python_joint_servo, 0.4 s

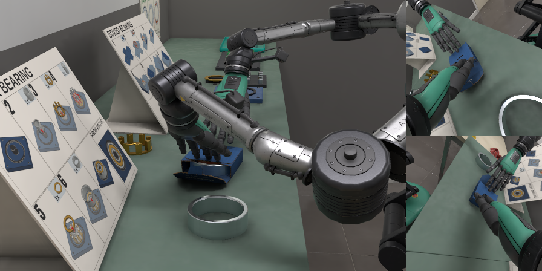R joints 91 38 -90 91 107 -61 -45, 498 -46 35, -1 -8 -100, -2 100 -8, 27, tips 56 104 74, 27 143 97, 5 149 107, -17 145 98, -40 123 85. L joints 49 50 -34 95 87 -90 -56, 489 234 31, -1 13 -99, -6 99 13, 31, tips 56 -104 75, 27 -143 97, 5 -155 99, -18 -145 98, -40 -122 85. Torso joints 231. Base. Camera 161 1061 426, 34 -88 -32, -93 -36 -1
right.servo_j([1.584, 0.661, -1.571, 1.582, 1.861, -1.073, -0.780])
right.gripper.move(0.027)
right.move_thumb(0.056, 0.104, 0.074)
right.move_index(0.027, 0.143, 0.097)
right.move_middle(0.005, 0.149, 0.107)
right.move_ring(-0.017, 0.145, 0.098)
right.move_little(-0.040, 0.123, 0.085)
left.servo_j([0.861, 0.864, -0.592, 1.658, 1.510, -1.567, -0.984])
left.gripper.move(0.031)
left.move_thumb(0.056, -0.104, 0.075)
left.move_index(0.027, -0.143, 0.097)
left.move_middle(0.005, -0.155, 0.099)
left.move_ring(-0.018, -0.145, 0.098)
left.move_little(-0.040, -0.122, 0.085)
torso.move(0.231)
base.move(0.000, 0.000, 0.000)

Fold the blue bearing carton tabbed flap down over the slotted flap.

right.servo_j([1.551, 0.655, -1.578, 1.560, 1.845, -1.055, -0.804])
right.gripper.move(0.029)
right.move_middle(0.004, 0.153, 0.102)
right.move_ring(-0.017, 0.144, 0.097)
right.move_little(-0.040, 0.123, 0.086)
left.servo_j([0.869, 0.859, -0.604, 1.650, 1.496, -1.575, -0.980])
left.gripper.move(0.028)
left.move_index(0.027, -0.143, 0.096)
left.move_middle(0.003, -0.150, 0.106)
left.move_little(-0.040, -0.123, 0.085)
